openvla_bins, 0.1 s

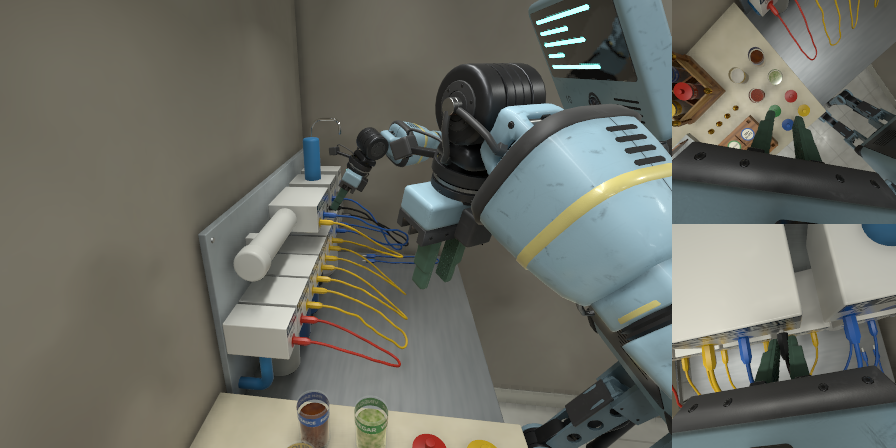R -1 -57 1106, -48 78 40, 15 -38 91, 13. L 120 60 460, -9 81 58, 90 -18 40, 26. Base. Camera 693, -3 -92 -38

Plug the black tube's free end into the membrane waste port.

128 128 128 128 128 128 1 128 128 128 128 128 128 60 128 128 128
